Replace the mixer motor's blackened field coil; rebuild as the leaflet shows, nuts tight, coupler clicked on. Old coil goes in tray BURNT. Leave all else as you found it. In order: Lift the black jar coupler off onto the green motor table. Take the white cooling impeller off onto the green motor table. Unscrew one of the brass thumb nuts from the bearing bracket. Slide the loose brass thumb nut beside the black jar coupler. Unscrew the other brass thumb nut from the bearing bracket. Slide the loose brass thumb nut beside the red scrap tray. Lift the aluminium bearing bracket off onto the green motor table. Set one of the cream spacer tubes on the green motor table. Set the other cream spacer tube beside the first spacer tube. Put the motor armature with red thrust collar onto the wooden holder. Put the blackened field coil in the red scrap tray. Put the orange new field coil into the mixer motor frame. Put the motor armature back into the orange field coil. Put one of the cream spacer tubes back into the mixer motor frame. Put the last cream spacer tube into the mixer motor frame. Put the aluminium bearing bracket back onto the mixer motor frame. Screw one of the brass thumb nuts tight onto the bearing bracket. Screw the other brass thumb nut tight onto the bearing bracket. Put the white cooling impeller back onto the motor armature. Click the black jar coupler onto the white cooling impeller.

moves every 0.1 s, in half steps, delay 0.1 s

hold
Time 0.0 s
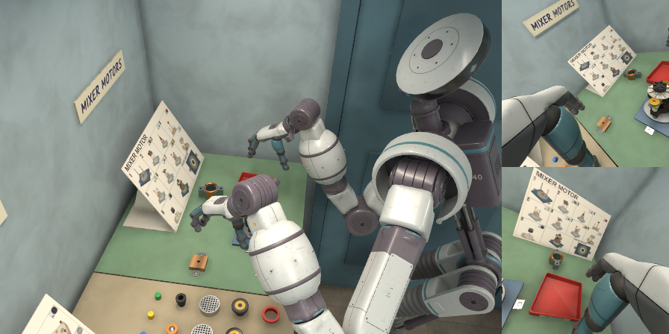C539 R518752570500600500415501552119t521486652i530630654m506630655e601789538 L483734464501600500585499448119t521514652i530370654m506370654e559747376

hold
Li501500500m501500500
Li503500500m502500500
Li503500500m503500500
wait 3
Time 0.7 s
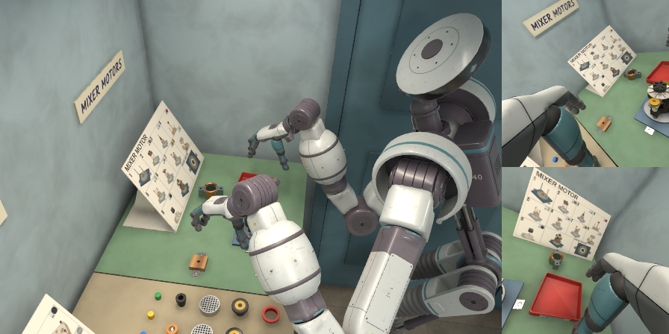C539 R518752570500600500415501552119t521486652i530630654m506630655e601789538 L483734464501600500585499448119t521514652i533371654m509370654e559747376

hold
R499498502501500502500 L501500502i501501501
R498488508502498513500e512512524 L508498515500496500500t500497501i501506501m500504500
R496478513505494524500e525524551 L516496532500494500500t500493501i500510501m500507500
R494472519507492533500e536530569 L526492553500490500500t500490501i500511500m500510500
R494470521506492537500e543532575 L534490568500486500500t500489500m500511500
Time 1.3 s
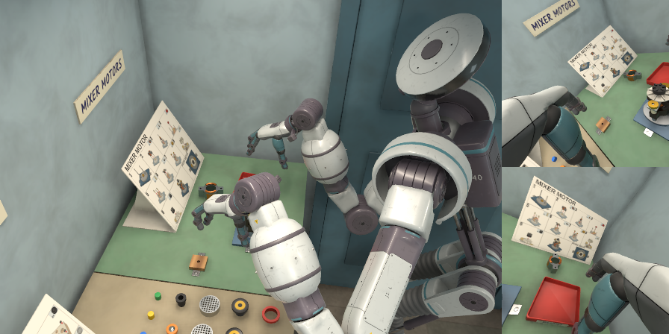C539 R517748571489599503414489550119t521486652i530630654m506630655e605793546 L486733468501600500587499450110t522508653i533380656m509375654e556744376

R492470521506492537500e548532579 L538488576500484500500t500490500i500505499m500511500
R492472519506492537500e552530580 L538488578500484500500t500490500i500507500m500511500
R493474517506492535500e554526578 L535488573502486501500t500490500i500509500m500511500
R495476517505492533500e555522576 L534490568502486501500t500489500i500511500m500511500e444394498
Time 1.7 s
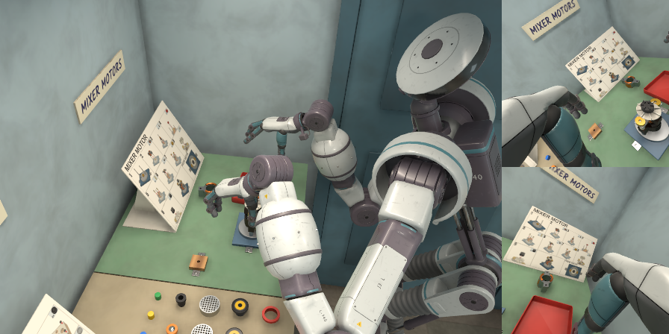C539 R514742575464593506417465544119t521486652i530630654m506630655e615798562 L493731483501600499592499460086t522495653i533389655m509389654e544727375

R492474519505492533500e558518579 L525492551502490501500t500489500i500511500m500511500e457406498
R492474519506492535500e565514584 L512496524500494500500t500489500i500511500m500511500e477446500
R494480513504494528500e556512566 Lt500490500i500511500m500511500e496490501
R496490505502496515500 L498500499t500491500i500510500m500506500
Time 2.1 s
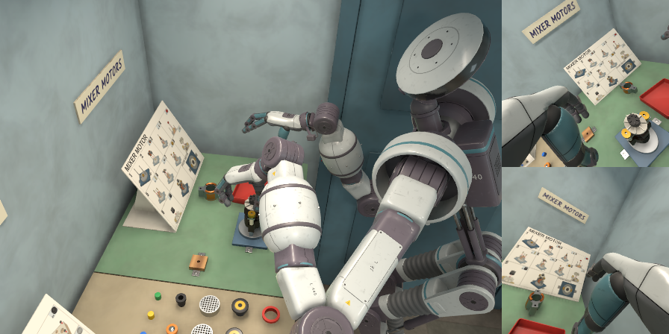C539 R512736579444582508425445538119t521486652i530630654m506630654e626801578 L497730491500600499594500466058t522482653i533403655m509403655e539714374

R498498501 Lt500492500i500505500m500505500
Lt500498500i500503500m500504500
Lt500497500
Li500503499
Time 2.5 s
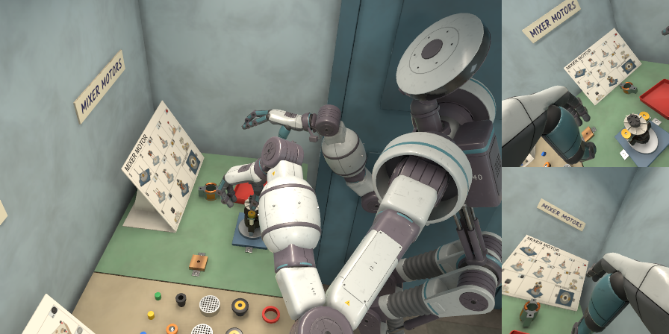C539 R511735579441580508427442537119t521486652i530630654m506630654e627801579 L497730491500600500594500466044t522475653i533410655m509411654e539714374

Lt500499500i500501500
R500496500e500498492 L500502500t500499500
R500488500e499494483
R500482500e498486479 L500502500e506502500
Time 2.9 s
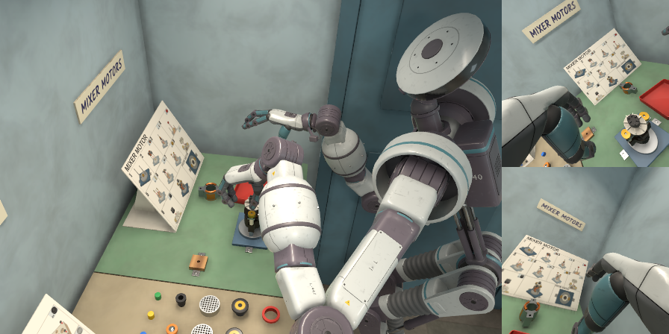C539 R511735580441580508427442537119t521486652i530630654m506630654e627800577 L497730491500600500594500466041t522473653i533412655m509412654e539714374

R501478498e500482477 L500502500e508500500
R501472498499500502500e502474480 Le511498499
R500466500e503468482 Le515494498
R499462502e504462485 L500504500e517492499
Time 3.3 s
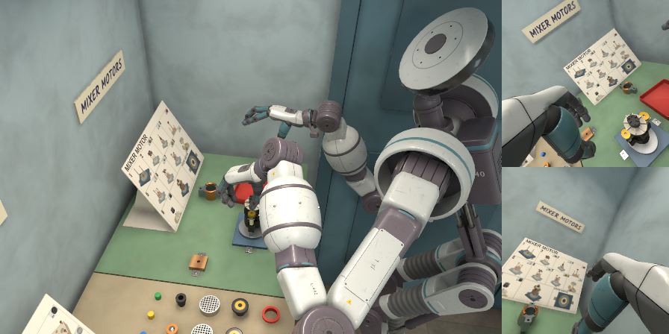C539 R511729580440580507428442537119t521486652i530630654m506630654e627795573 L497730491500600500594500466041t522473653i533412655m509412654e541714374

R500458500502500501500e505456483 Le520488497
R501456498e507452483 Le521486498
R501454498e506450485 Le521482498
R500452500e506448487 L500502500501500498500e523482499
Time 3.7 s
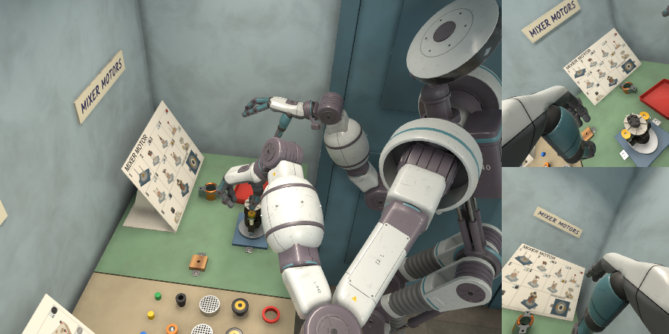C539 R511720580440579508428441536119t521486652i530630654m506630654e627786570 L497730491500600500594499466041t522473653i533412655m509412654e545711374

R500452500e508448488 Le523480499
R500454500e512446489 Le523480499
R500456500e515446490 L501502498e525480499
R500458500e517446490 Le525478499
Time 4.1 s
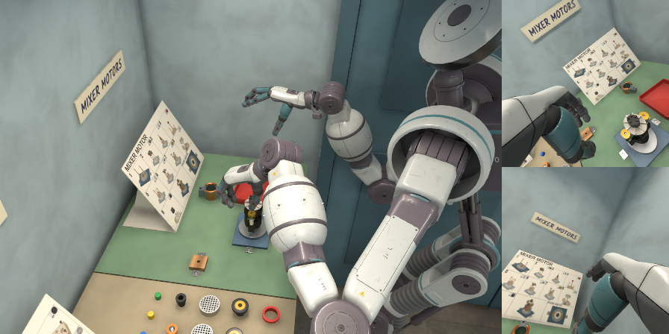C539 R511710580439579508428441536119t521486652i530630654m506630654e629775568 L497730491501600500594499466041t522473653i533412655m509412654e550707374

R500464500e517452490 Le523482500
R502470501e515458490 L500500500e520484502
R500476500e513466491 Le516488501
R500478500e509470490 L500496500e514490502
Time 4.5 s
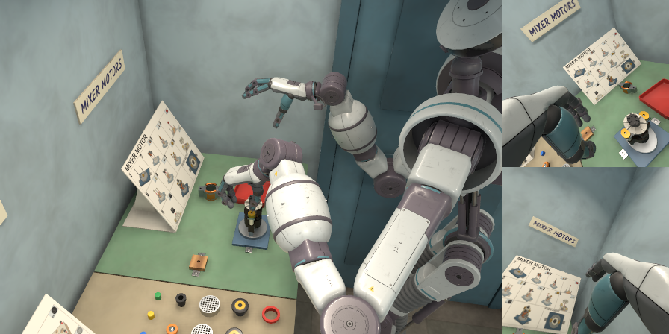C539 R512703580440579508428441537119t521486652i530630654m506630654e632766566 L497730491501600500594499466041t522473653i533412655m509412654e554703374

R500486500e507478490 L500498500499500502500e510494501
Re507486492 L500496500e508494500
R500500500499500498500
R500500500
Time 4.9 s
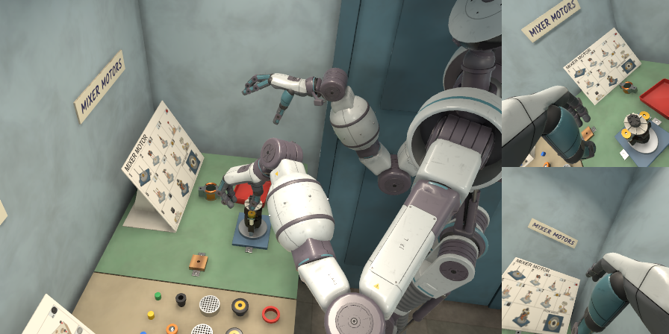C539 R512701580440580508428442537119t521486652i530630654m506630654e634763565 L497730491501600500594499466041t522473653i533412655m509412654e555702374

R498500499
hold
hold
L500498500
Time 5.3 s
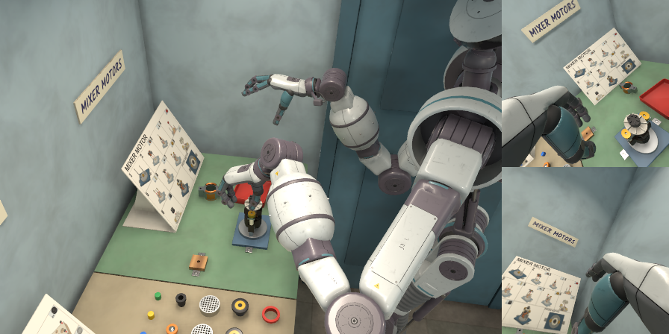C539 R511701580441580507427442537119t521486652i530630654m506630654e633763565 L497730491501600500594499466041t522473653i533412655m509412654e555702374

hold
L495498503 B498500500
L492498506 B496501500
R502498501 L489498509 B493502500
L488498511 B491502500
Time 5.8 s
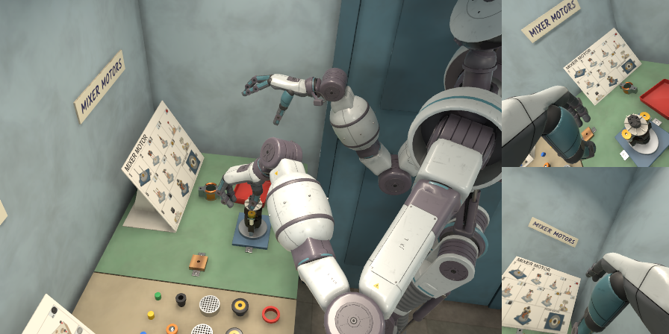C539 R512701579441580507427442537119t521486652i530630654m506630654e634763564 L497730491501600500594499466041t522473653i533412655m509412654e555703375

L484498512 B489502500
L483498516 B487502500
L480498519 B486503500
L479500521 B485503500
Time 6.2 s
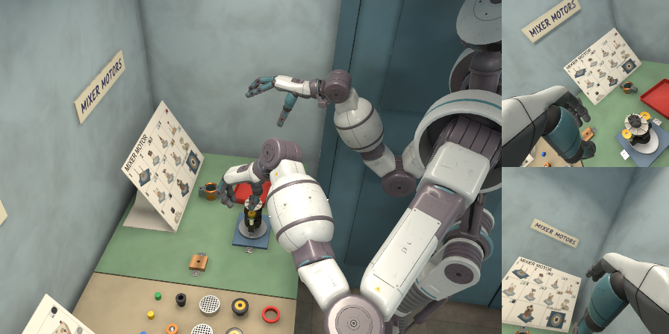C539 R516701576441580507427442537119t521486652i530630654m506630654e638763560 L497730491501600500594499466041t522473653i533412655m509412654e556706376

L475498520 B484503500
L475498522 B483503500
L477498522 B483503500
L479500521 B484503501
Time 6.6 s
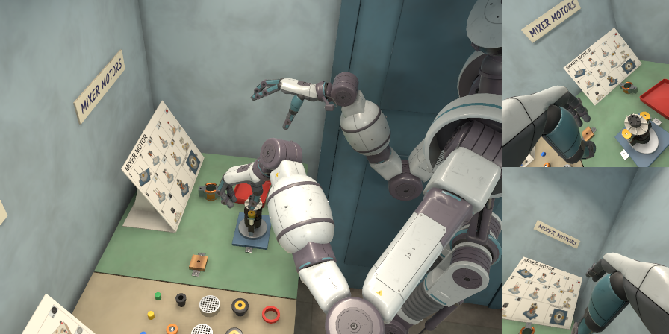C539 R521701571441580507427442537119t521486652i530630654m506630654e643763556 L497730491501600500594499466041t522473653i533412655m509412654e557710377

L477500520 B485503501
L478500519 B486503500
R498500499 L478500517 B487502500
L483500516 B488502500
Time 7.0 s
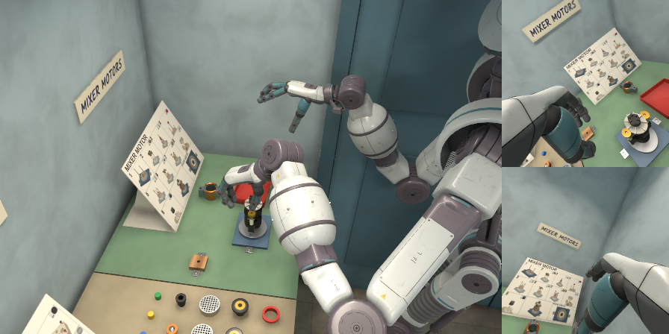C539 R525701567440580507427442537119t521486652i530630654m506630654e648763552 L497730490501600500594499466041t522473653i533412655m509412654e559713379

L488500513 B490502500
L489498509 B493502500
L492500506 B495501500
L494502505
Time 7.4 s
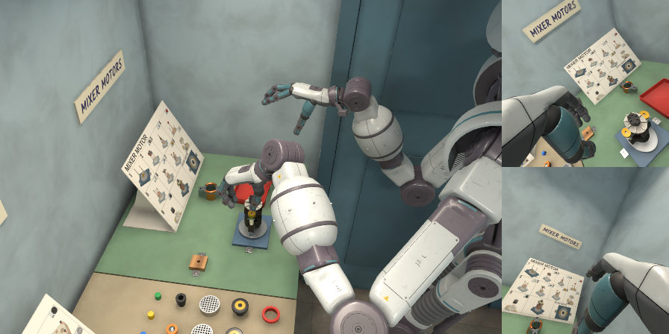C539 R528701564440580507427442537119t521486652i530630654m506630654e650763549 L498729490500600500594500466041t522473653i533412655m509412654e560714379

hold
L499498502
hold
hold
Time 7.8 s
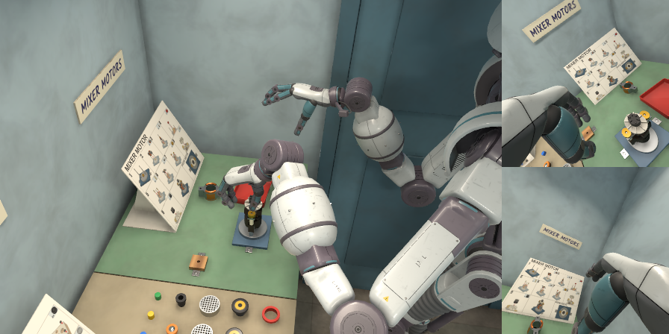C539 R528701564440580507427442537119t521486652i530630654m506630654e650763549 L497730491500600500594500466041t522473653i533412655m509412654e560714379

R502498501 L501500502
R507486506e496494534 L507504519500496500500
R513472512502500499500e493484573 L515508540500492500500
R522456523503500497500e487470609 L523516569500486500500
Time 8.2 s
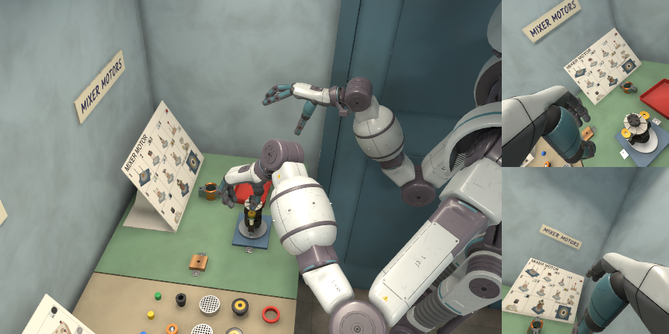C539 R529699564440580508427442537119t521486652i530630654m506630654e650761556 L498730492500600500595500468041t522473653i533412655m509412654e559716383

R528444531503500497500e481456628 L530522590500484500500
R532436532501500496500e480446638 L534532597500482500500
R532434532503500497500e480434638 L534536591499482502500
R531432528503500497500e485426635 L526536566499484502500
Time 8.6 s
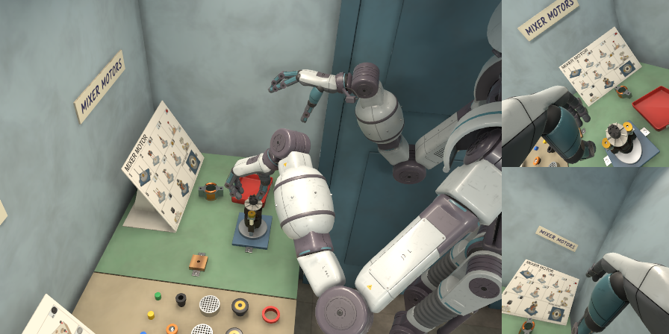C539 R535688570442581510426443536119t521486652i530630654m506630655e646751582 L504735510501600500598499479041t522473653i533412655m509412654e556727403

R529438527503500497500e484432606 L516534538500490500500
R499500502500500500500 L498498499500500500500
hold
hold
